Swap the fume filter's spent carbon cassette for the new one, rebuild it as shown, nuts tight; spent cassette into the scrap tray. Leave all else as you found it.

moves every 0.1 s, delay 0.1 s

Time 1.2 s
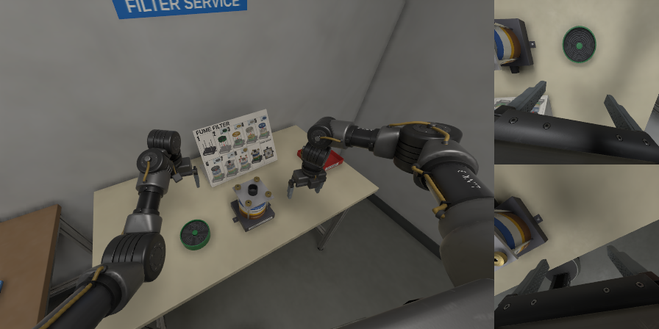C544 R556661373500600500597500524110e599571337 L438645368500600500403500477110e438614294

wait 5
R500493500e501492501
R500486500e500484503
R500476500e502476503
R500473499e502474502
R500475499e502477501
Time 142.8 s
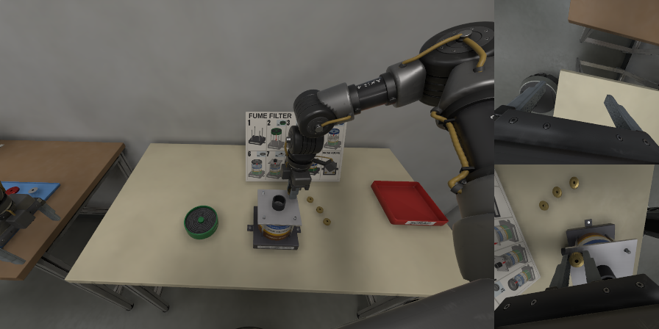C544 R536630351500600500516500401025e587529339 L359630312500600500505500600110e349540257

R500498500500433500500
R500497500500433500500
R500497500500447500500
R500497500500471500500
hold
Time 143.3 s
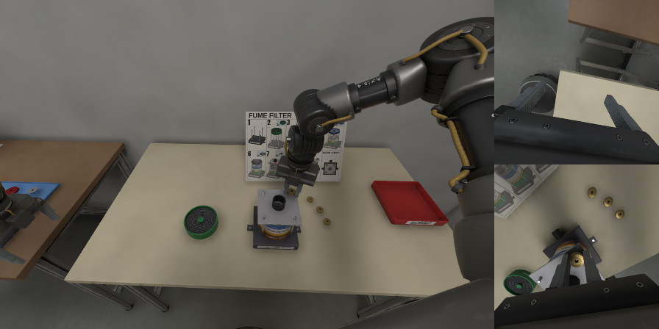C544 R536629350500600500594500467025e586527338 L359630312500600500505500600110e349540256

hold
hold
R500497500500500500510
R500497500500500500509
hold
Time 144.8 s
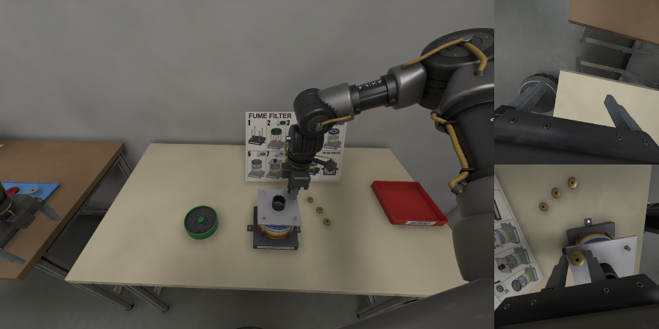C544 R535629351500600500490500401034e588530339 L359631312500600500505500600110e349540257

R500500500500566500500
R500500500500567500500
R500500500500567500500
R500500500500566500500e502504500
R500500500500567500500
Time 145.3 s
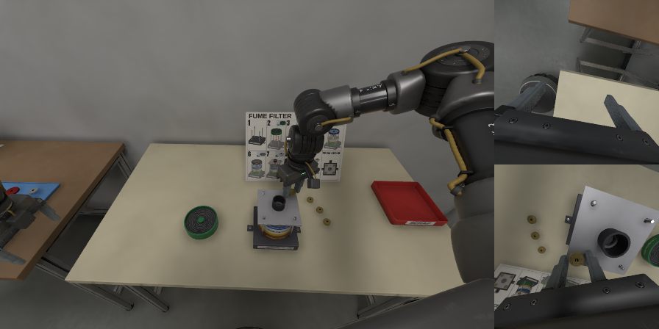C544 R536630351500600500406500465034e590535339 L359631312500600500505500600110e349540257

R500500500500567500500
R500500500500567500500
R501500500500566500500e500506501
R500500500500566500500
R500500500500566500500e496495500
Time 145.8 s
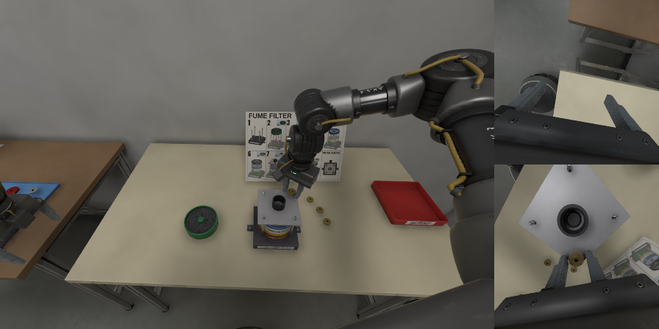C544 R536630351500600500428500569034e591538340 L359631312500600500505500600110e348540257

R500501499500566500500
R500500500500566500500e498498500
R500500499499567500500
R500500500500567500500e502500500
R501500500500567500500e500494499
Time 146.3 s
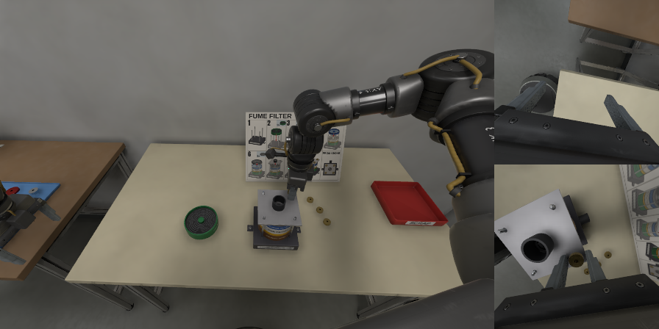C544 R536630351500600500531500595034e590537340 L359631312500600500505500600110e349540257

R500500500500553500479
R500499500500529500500
R500500499
hold
R501500500500486500500
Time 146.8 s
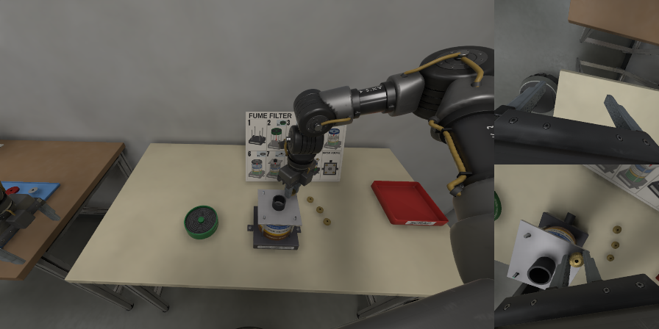C544 R536630351500600500579500561025e590536340 L359630312500600500505500600110e349540257

R501500500500463500500e499494499
R501500500500443500500
R501500500500435500500
R501499500500433500500e498492499
R501499500500433500500
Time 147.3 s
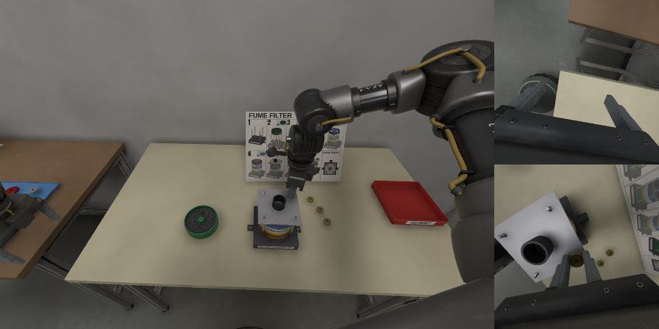C544 R536629351500600500516500599025e590534339 L359630312500600500505500600110e349540257

R501499501500434500500
R501499501500434500500e497492499
R501499501500434500500
R501499501500434500500
R501499501500433500500e496492499
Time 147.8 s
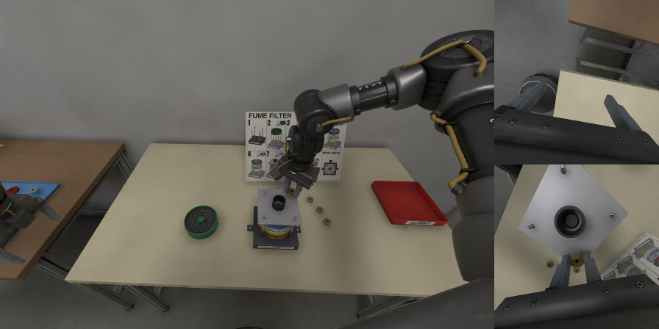C544 R536630351500600500418500558025e588531339 L359630312500600500505500600110e349540257

R501499501501433500500
R500499501501433500500
R500499501500433500500e501500500
R500498501500434500500
R500498501500434500500
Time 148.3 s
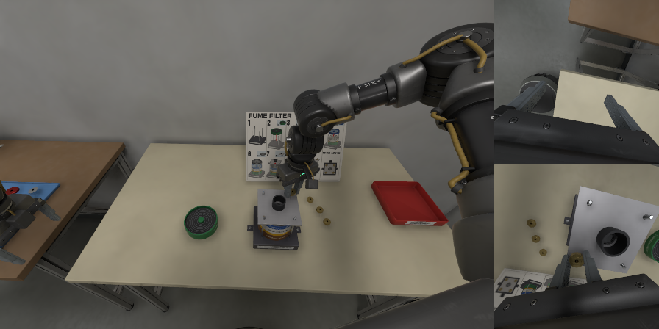C544 R536630351500600500413500451025e587529339 L359631312500600500505500600110e349540257

R500498501500434500500
R500498501500434500500e502501500
R500498501500433500500
R500498501500433501500
R500498501500434501500
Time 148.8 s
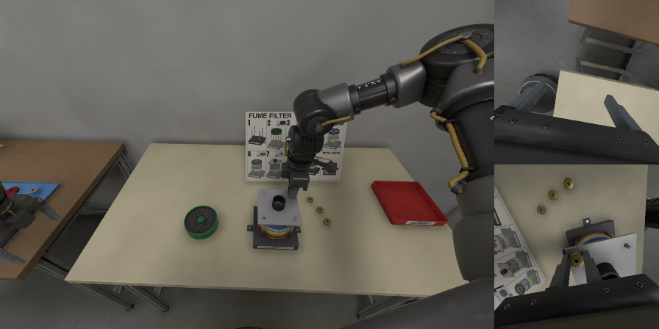C544 R536630351500600500506500400025e587529339 L358630312500600500505500600110e348540257

R500498500500434500500
R500497500500433500500
R500497500500433500500e495490498
R500497500500446500500
R500497500500470500500
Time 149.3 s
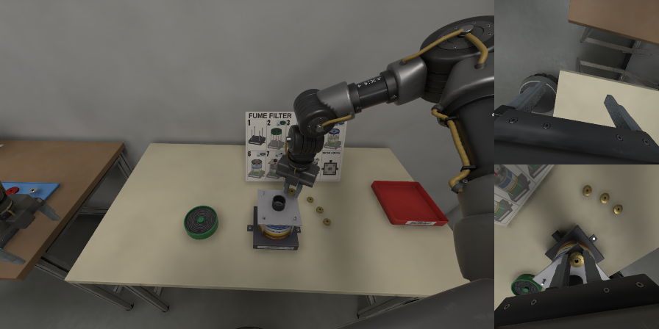C544 R536629350500600500592500461025e586527338 L358630312500600500505500600110e348540256

hold
hold
hold
R500497500501500500510
R500497500501504500508
R500498500500525500500
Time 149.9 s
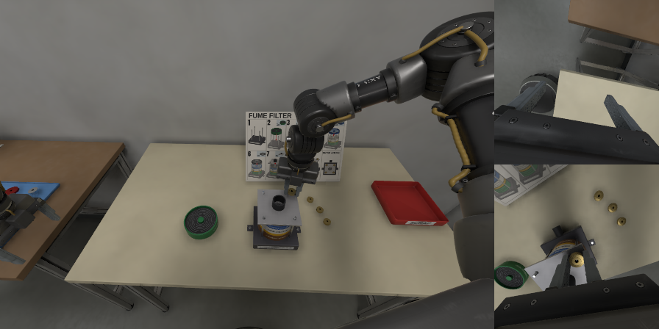C544 R536629351500600500597500476027e585526338 L359630312500600500505500600110e348540256

R501501499499548500500
R501501500499563500500e503506501
R501501500500566500500
R500500500500567500500
R500501499500567500500e504507501
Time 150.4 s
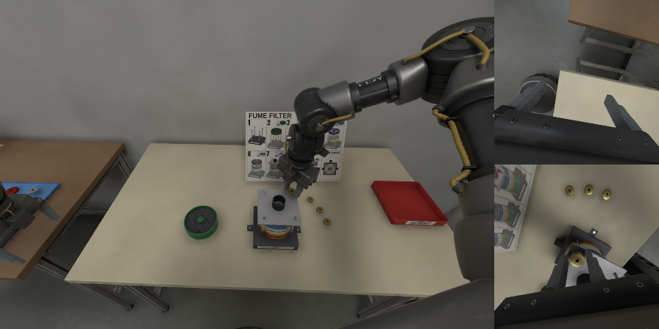C544 R536629351500600500555500416033e587527338 L358630312500600500505500600110e348540256

R500500500500567500500
R501500500500567500500
R500500500500566500500
R500501499500566500500e502505501
R500500500500566500500
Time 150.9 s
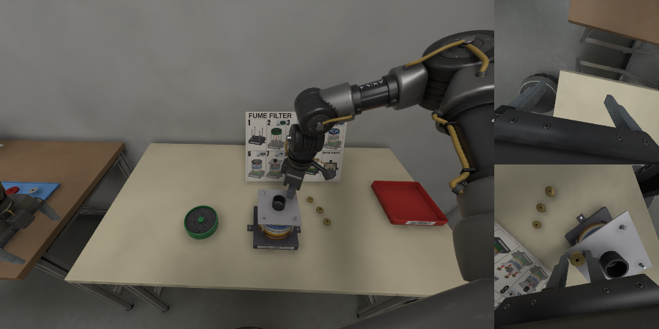C544 R536629351500600500448500414033e589532339 L359630312500600500505500600110e349540257

R500500499500566500500
R500500500500567500500
R500500500500566500500e500506501
R500500500500567500500
R500501499500566500500
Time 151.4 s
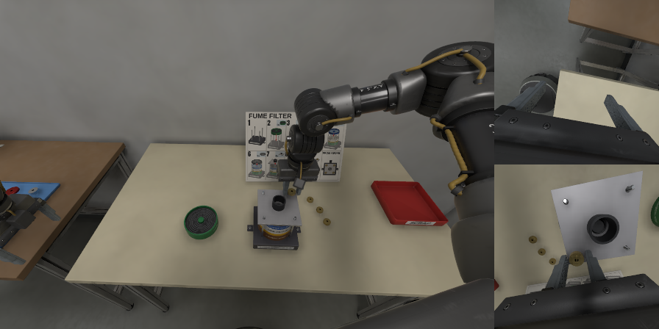C544 R536629351500600500400500510033e590535339 L359631312500600500505500600110e349540257

R500501499500567500500e501507501
R500500500500566500500
R500500500500567500500e501501500
R501500500500567500500e498494499
R500500500500566500500
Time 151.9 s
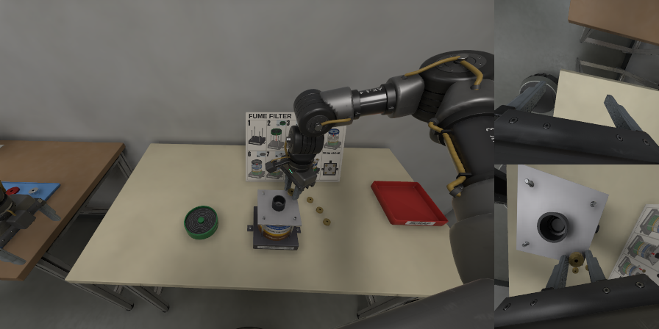C544 R536630351500600500465500594033e591538340 L359631312500600500505500600110e349540257

R500500500500566500500e501499500
R500500500499566501500
R500500500500562501480
R500500500500542500500
hold
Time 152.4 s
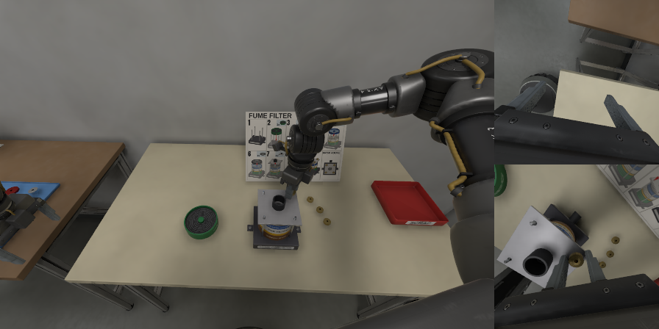C544 R536629351499600500568500574033e591538340 L359630312500600500505500600110e349540257

hold
R500500501500496500500
R500499501500475500500e498496500
R500499501500452500500
R500499501500437500500e497491499
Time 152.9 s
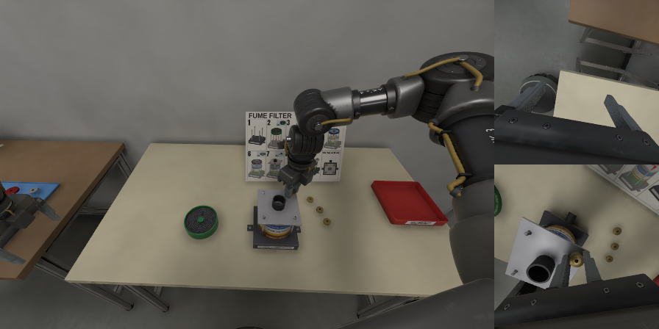C544 R536630351500600500572500569025e591538340 L359630312500600500505500600110e349540257

R500499501500433500500
R500499501500433500500
R500499501500433500500e498491499
R500499501500433500500
R500499501500432500500
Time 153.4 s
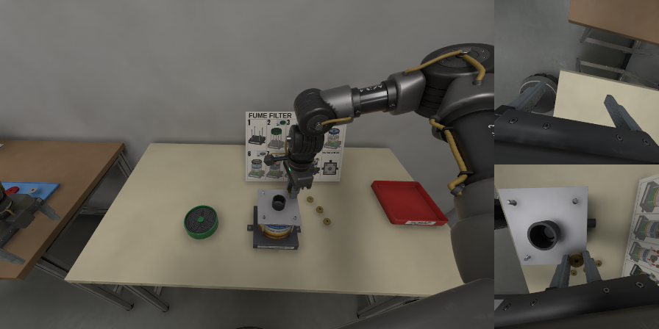C544 R536629351500600500472500596025e590535339 L359630312500600500505500600110e349540257

R500498501501433500500
R500498500501434500500e497491499
R500498500500434500500
R500498500500434500500
R500498500501433500500e497491498
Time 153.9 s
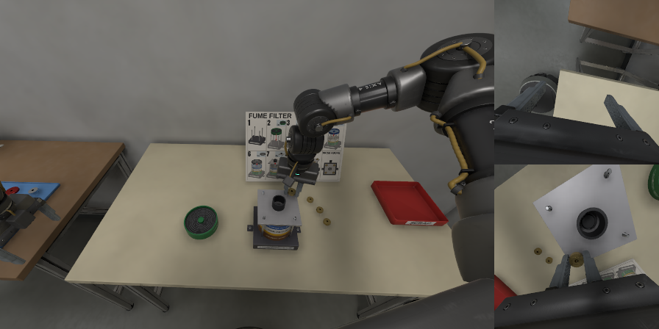C544 R536630351500600500401500516025e588532339 L359631312500600500505500600110e348540257

R500498501501433500500
R500498500500433500500
R501498500500434500500e496492499
R501498500500434500500e501496499
R501498501500434500500
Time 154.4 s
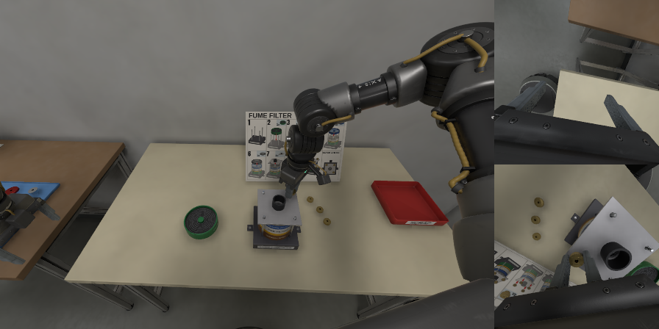C544 R536629351500600500443500418025e587528339 L359630312500600500505500600110e349540257

R501498500500433500500
R500499500500434500500
R500500500500433500500e501500500
R500500500500434500500e503505501
R501499500500433500500
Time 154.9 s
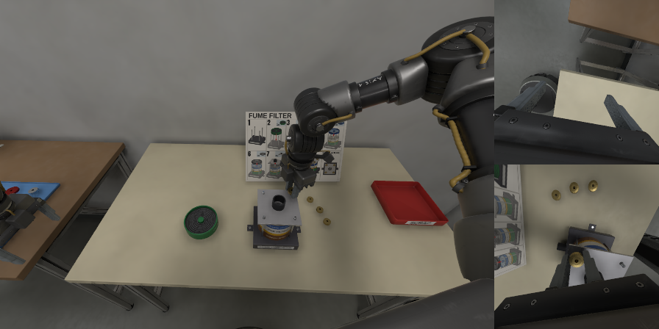C544 R535629351500600500549500413025e587527338 L359630312500600500505500600110e349540257

R501499500500438500500
R501499500500458500500
R500500500
R500500500500496500500
hold
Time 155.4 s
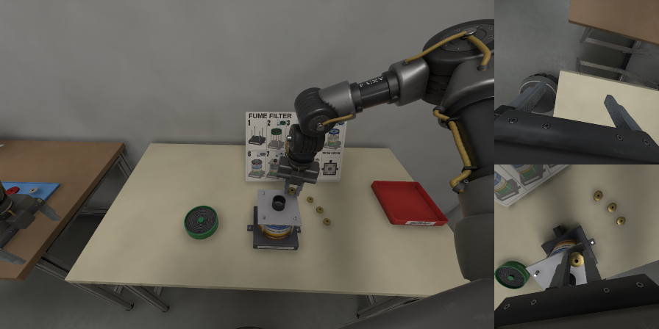C544 R536629351500600500597500475025e587528338 L359631312500600500505500600110e349540257

hold
hold
R500490500
R502480499500503500500
R512471494500519500500
R526470487500537499500
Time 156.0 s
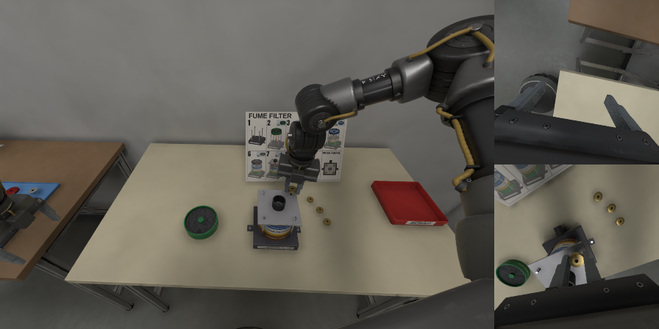C544 R536625351500600500597500475025e588525337 L359631312500600500505500600110e349540256

R541478481500550500500e542489478
R550491477500555500500
R554503475500556500500
R552512475500556500500
R546525478499556500500e541523479
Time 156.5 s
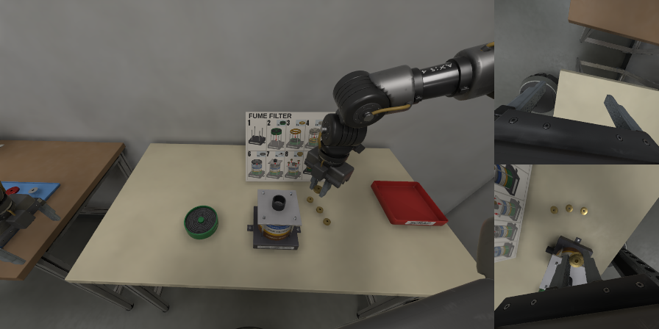C544 R554618342500600501551501414025e608523327 L358631312500600500505500600110e348540257

R537537481499556500500e533530485
R528547486499555500500e524541492
R521554490500556500500e518547496
R515557494500556500500e511548499
R510557496501555500500e505548501
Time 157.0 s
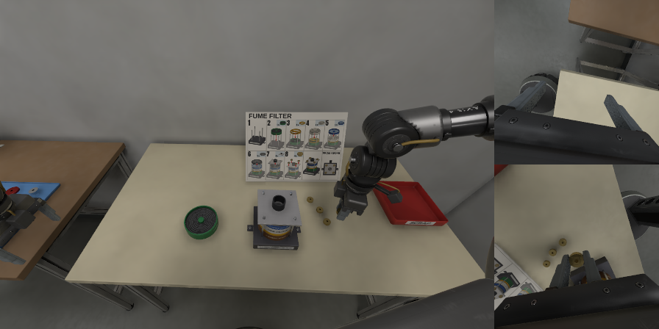C544 R572636334500600500461500408025e624539321 L359631312500600500505500600110e349540257

R505550497501549500500e503543501
R503543498501541500500
R501531499500530500500
R500522500500521500500
R500514500500512500500
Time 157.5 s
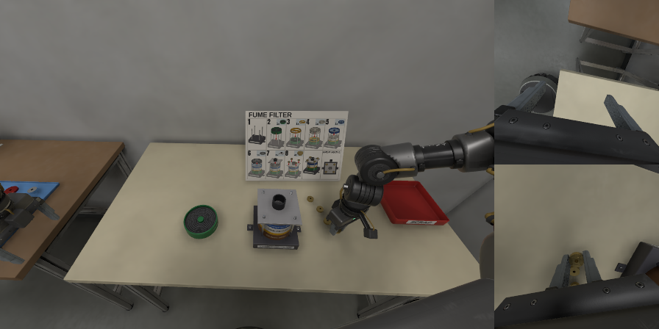C544 R575658332500600500408500461025e625557321 L359629312500600500505500600110e348539256

R500509500501506500500
R500506500
R500504500500501500500
R500502500
hold
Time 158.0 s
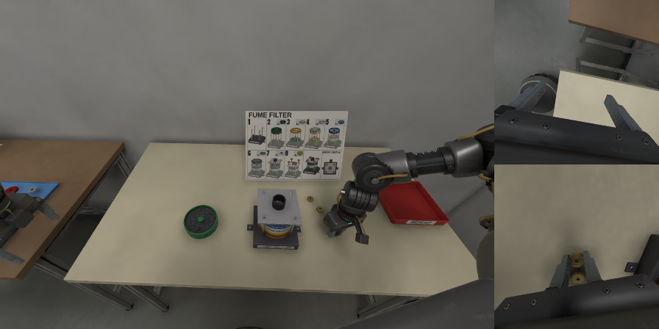C544 R575663332500600500404500472025e625560322 L358630312500600500505500600110e348539256

hold
hold
R500503500
R500506501
R500509501
R500508502500500500513
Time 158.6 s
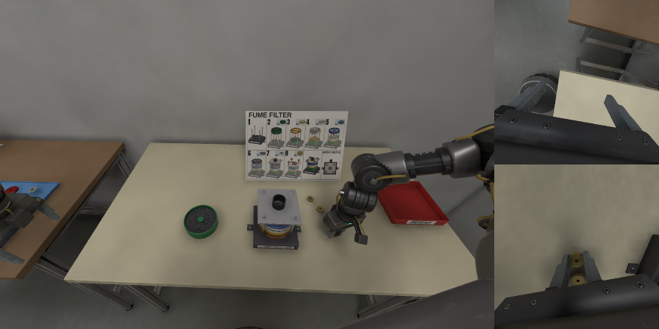C544 R575665332500600500404500472025e624561322 L359630312500600500505500600110e349539257

R500505501
R500502500
hold
hold
hold
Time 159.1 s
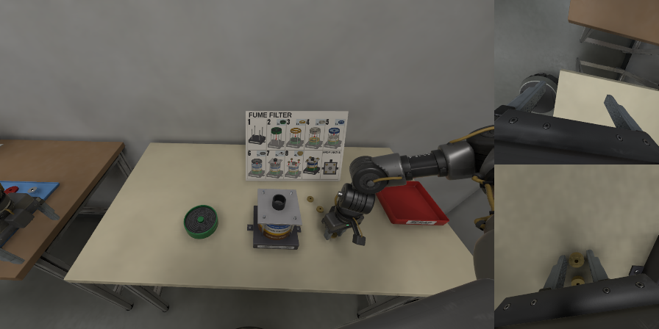C544 R575667333500600500404500472038e623562322 L359630312500600500505500600110e349539257

R500488500
R500475500500498500518
R499458500501491500500
R498447499500482500500e507469494 Le500500501
R495439500500476500500e505464495
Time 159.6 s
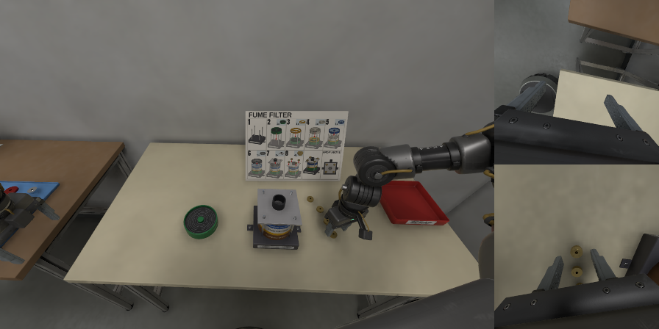C544 R575656333500600501406500465056e625557321 L358630312500600500505500600110e348539256

R493438501500474500500e502463496
R488438502500474500500e496463499
R482439503499474500500e489455503
R473445503499474499500e475454511
R463451505499473499500e465449515
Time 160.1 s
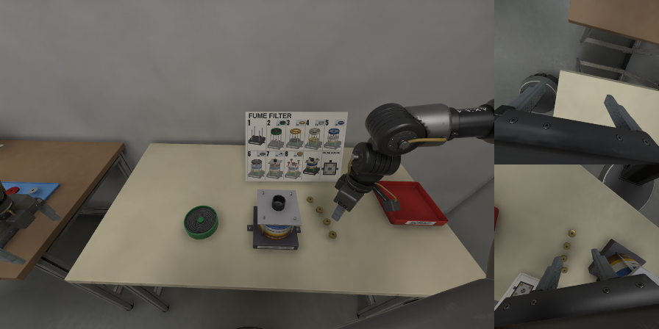C544 R569627333499600501429500430056e625540319 L358630312500600500505500600110e348540257

R451465506500473499500e454457522
R443478508500474500500e445469526
R439492508499475500500e440484529
R438498509499475500500e439491527
R443501508500476500500e443495522
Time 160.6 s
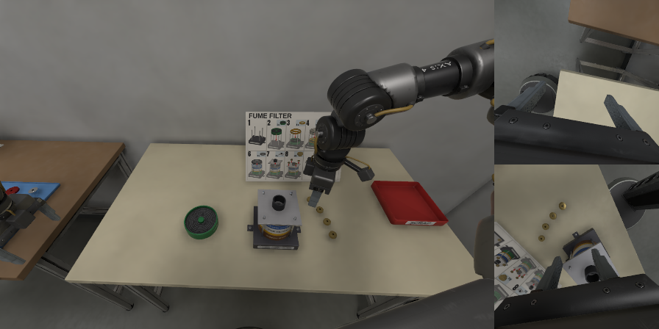C544 R544614337500600500466500406056e603522330 L359630312500600500505500600110e349540257

R450502507500479501500e450498516
R463505504500484501500
R476508503500489501500
R489510502501494500500
R496509501501497500500
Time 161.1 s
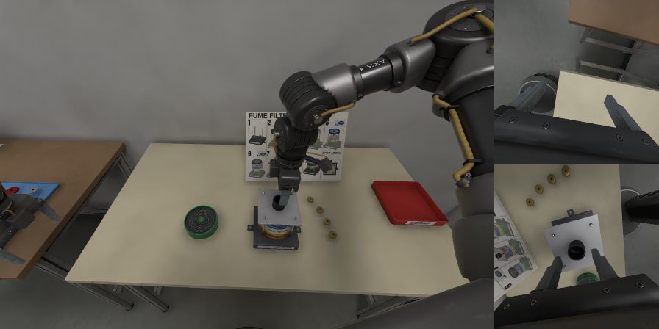C544 R525617340500600500494500400056e581522338 L359630312500600500505500600110e349540257

R500507500
R500504500
R500502500
hold
hold
hold
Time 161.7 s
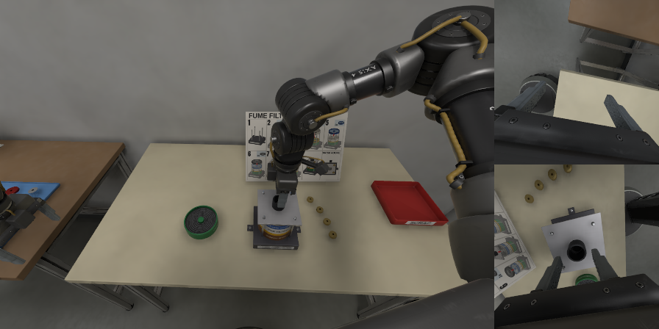C544 R524619340500600501496501400056e579524339 L359630312500600500505500600110e349540257

R500510499
R500519499
R500525499499499500500
R500523500
R500516500
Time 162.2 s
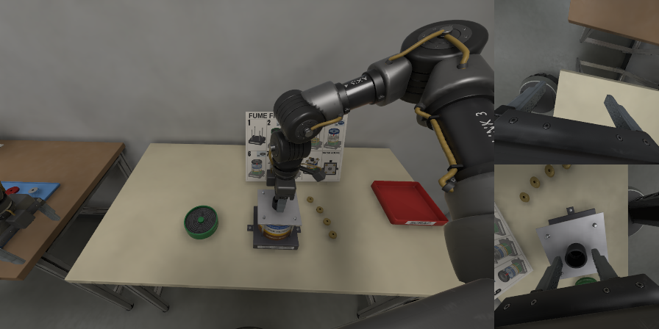C544 R524626339500600500496500400056e578528341 L359630312500600500505500600110e349540257

hold
hold
R500499500500500500475
hold
hold
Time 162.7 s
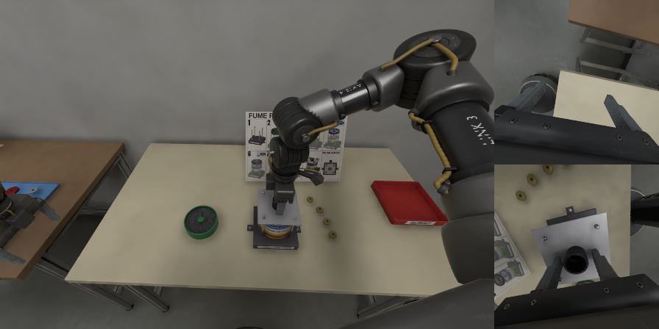C544 R524629340500600500497500400049e577531342 L359630312500600500505500600110e348540257

hold
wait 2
R500492500500500500490
R500483500
R500473500
R503470499
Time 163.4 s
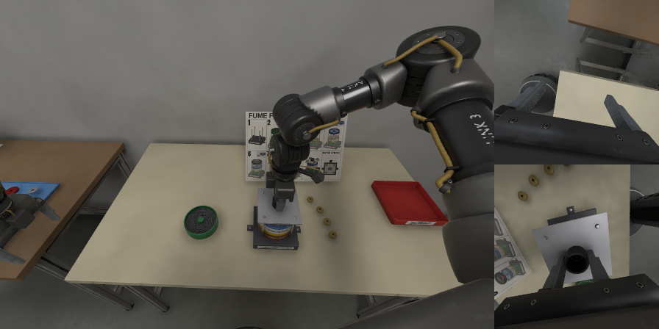C544 R524626339500600500497500400039e578529341 L359630312500600500505500600110e348540256

R512472503
R524479509e527486489
R540488516e539492486
R552495521e547499484
R558498523e550504482
